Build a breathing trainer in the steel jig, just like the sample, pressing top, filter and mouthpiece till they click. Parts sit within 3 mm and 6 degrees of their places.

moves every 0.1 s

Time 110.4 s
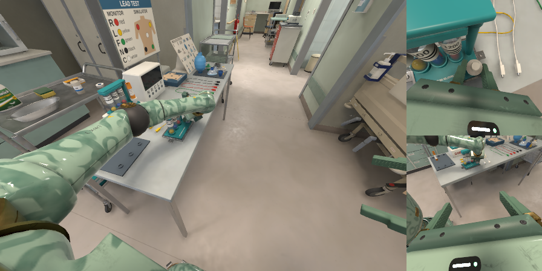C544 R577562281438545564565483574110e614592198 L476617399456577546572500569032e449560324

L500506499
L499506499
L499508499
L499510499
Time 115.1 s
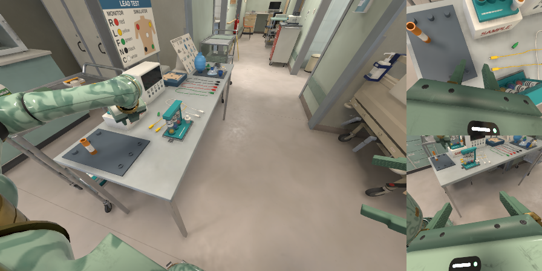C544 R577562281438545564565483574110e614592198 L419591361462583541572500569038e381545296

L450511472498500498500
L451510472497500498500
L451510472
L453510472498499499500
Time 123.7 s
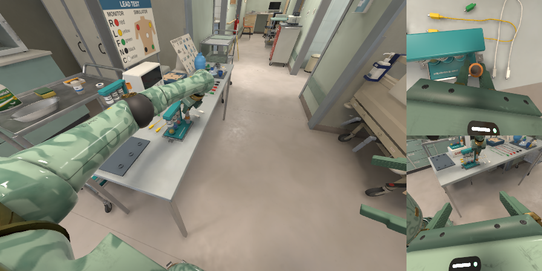C544 R577562281438545564565483574110e614593199 L476604399459586530559500581022e454553326

hold
L500500500
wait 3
L500500500500500500514
hold
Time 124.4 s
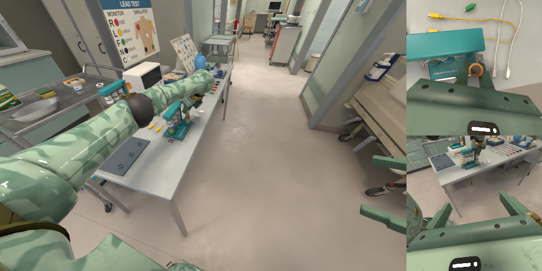C544 R577562281438545564565483574110e614593198 L476604399459586530559500581022e454553325

hold
hold
hold
L502498497
L506496493499500499504
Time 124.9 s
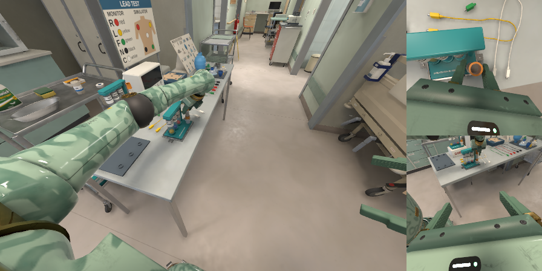C544 R577562281438545564565483574110e614593198 L477604398459586530559500581040e454553325

L514490487
L523483481500500500516
L529474478
L531468476500500500514
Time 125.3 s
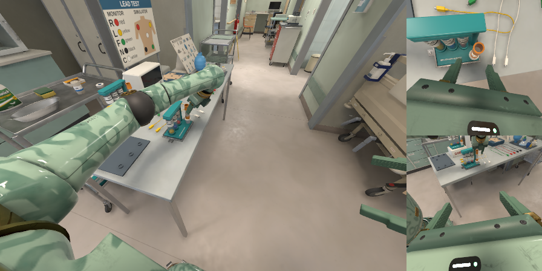C544 R577562281438545564565483574110e614593198 L487596391460587530559500580069e454552326

L529466478
L526467480500500500505
L520474484
L513483489
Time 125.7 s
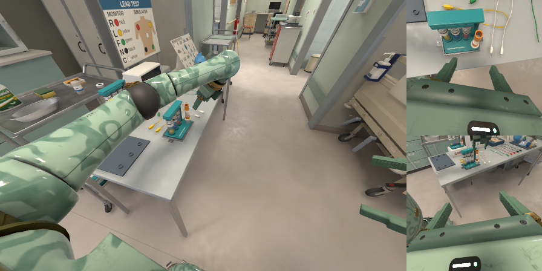C544 R577562281438545564565483574110e614593198 L496584384460587530560500580075e459546325

L507491494
hold
hold
hold
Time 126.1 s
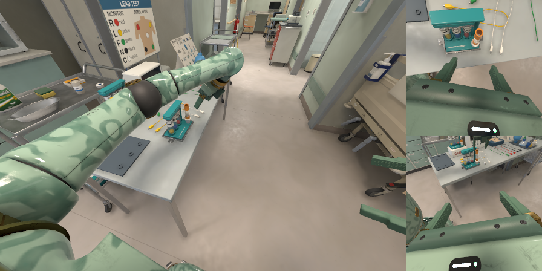C544 R577562281438545564565483574110e614593198 L498582383460587530560500580075e461544325

hold
hold
hold
hold
